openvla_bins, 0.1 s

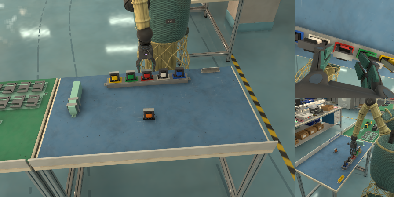R -10 -184 1498, 3 72 69, -100 6 -2, 74. Base. Camera 1027, -4 -71 -70

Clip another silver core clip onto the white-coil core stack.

115 131 121 127 129 127 179 128 128 128
